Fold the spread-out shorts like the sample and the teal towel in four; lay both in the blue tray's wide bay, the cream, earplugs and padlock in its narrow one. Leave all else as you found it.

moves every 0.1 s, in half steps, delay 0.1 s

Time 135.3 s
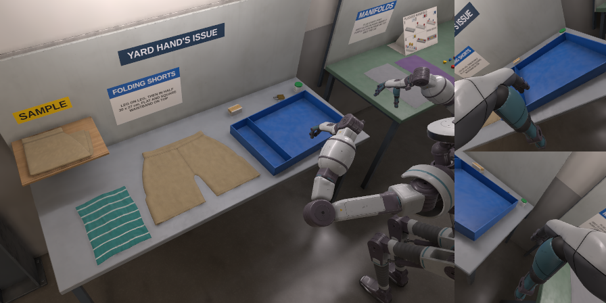C547 R756825666500600500440500580119t521486652i530630654m506630655e868832639 L639823569500600499560500420119t522514652i530370654m506370654e607815455

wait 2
B500502500
B501503500
B501505500
B502507500
B502509499
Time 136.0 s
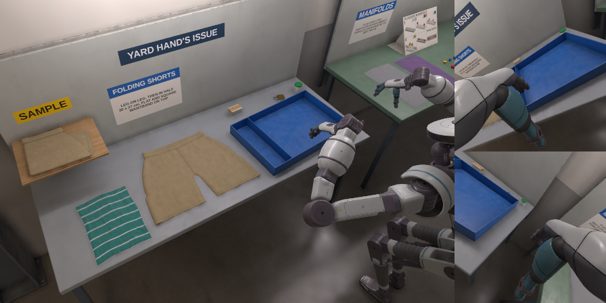C547 R755825666500600500440500580119t521486652i530630654m506630655e867832639 L638823569500600499560500420119t522514652i530370654m506370654e606815454

B503510499
B503511499
B503513500
B504515500
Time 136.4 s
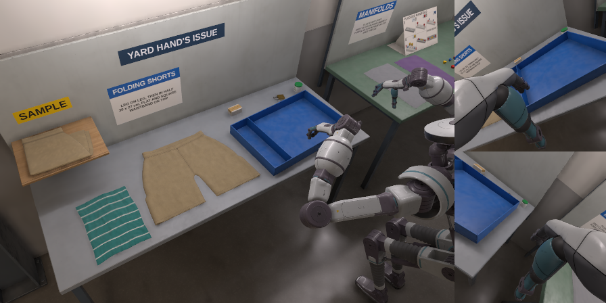C547 R751825664500600500440500580119t521486652i530630654m506630655e864832637 L634823568500600499560500420119t522514652i530370654m506370654e602815453

B504517499
B505518499
B505520499
B505521499
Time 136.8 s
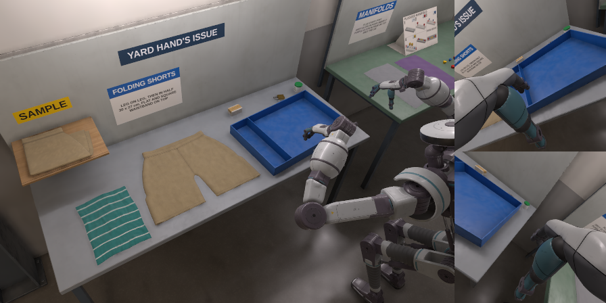C547 R746825662500600500441500580119t521486652i530630654m506630655e858832635 L628823565500600499560500420119t522514652i530370654m506370654e596815451

B505523499
B506524499
B507525499
B507527499
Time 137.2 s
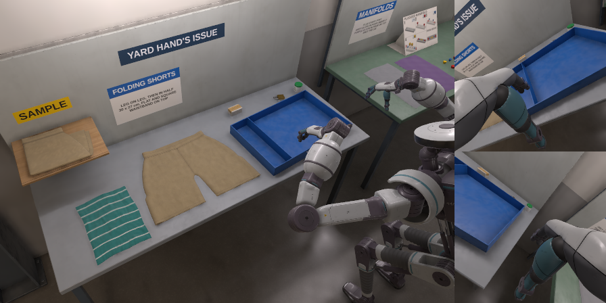C547 R738825658500600500441500581119t521486652i530630654m506630655e850832631 L620823562499600499560500420119t522514652i530370654m506370654e587815448

B507528499
B507530499
B508531498
B508532498
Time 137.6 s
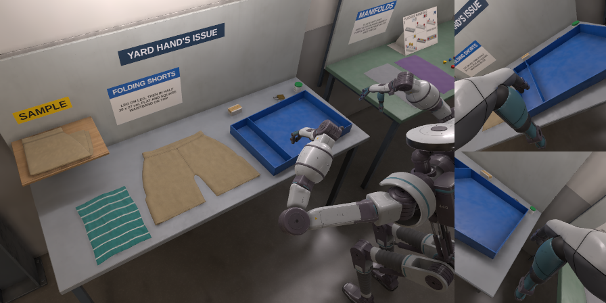C547 R728825654500600500441500581119t521486652i530630654m506630655e840832626 L610823558500600499559500420119t522514652i530370654m506370654e576815444

B509533498
B509534499
B509536499
B509537499
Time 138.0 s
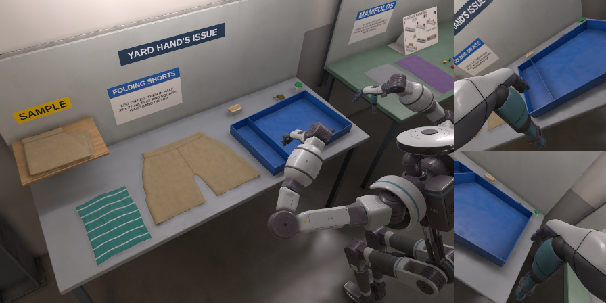C547 R716825649500600500441500581119t521486652i530630654m506630655e828832621 L598823554499600499559500419119t522514652i530370654m506370654e564815440

B509538498
B509538498
B510539498
B510540498
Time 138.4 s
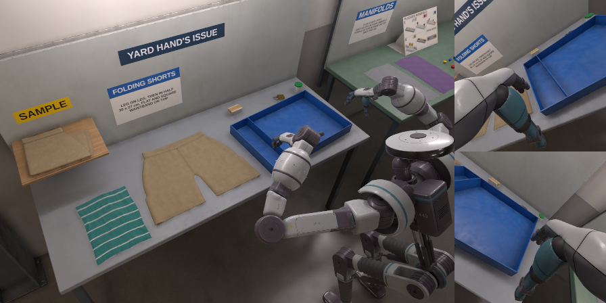C547 R702825643500600500442500581119t521486652i530630654m506630655e814832615 L584823549500600499559500419119t522514652i530370654m506370654e549815435

B511541498
B511541498
B511542498
B510543498
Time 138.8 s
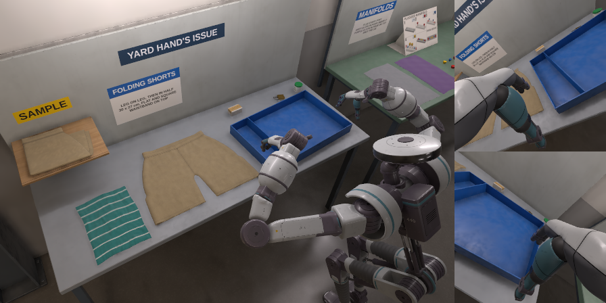C547 R688825638500600500442500582119t521486652i530630654m506630655e800832608 L568823544500600499558500419119t522514652i530370654m506370654e534815430

B510543498
B511544498
B511544498
B512545498
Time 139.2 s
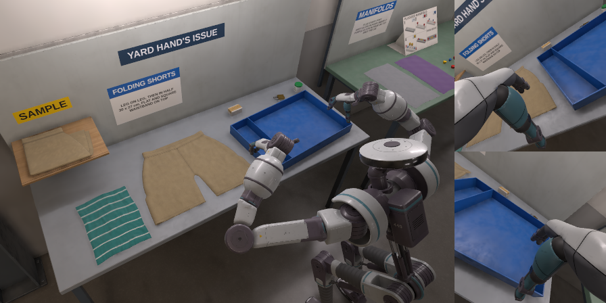C547 R672825631500600500443500582119t521486652i530630654m506630655e784832601 L553823538500600499558500418119t522514652i530370654m506370654e517815424

B511545498
B511545498
B511545498
B512545498
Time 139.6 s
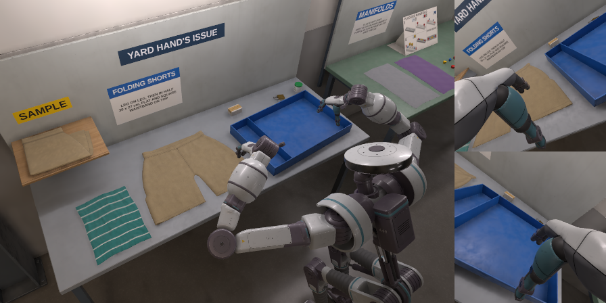C547 R656825625500600500443500582119t521486652i530630654m506630655e768832594 L536823532500600499557500418119t522514652i530370654m506370654e500815419

B512545498
B511545498
B511545498
B511545498
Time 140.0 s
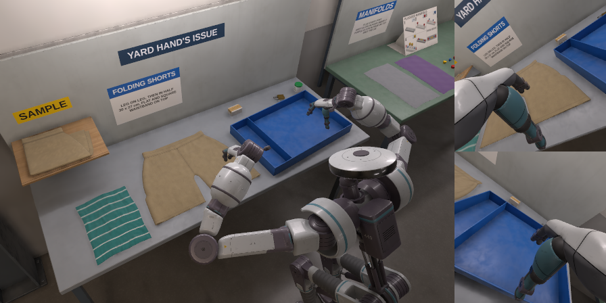C547 R639825619500600500444500583119t521486652i530630654m506630655e751832587 L519823527500600499557500418119t522514652i530370654m506370654e482815413

B511544498
B511544498
B511544498
B511543498
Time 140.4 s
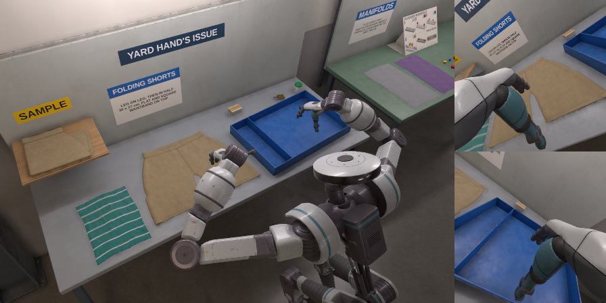C547 R623825612500600500444500583119t521486652i530630654m506630655e735832580 L502823521500600499556500417119t522514652i530370654m506370654e465815408

B511543498
B511542498
B511542498
B510541499
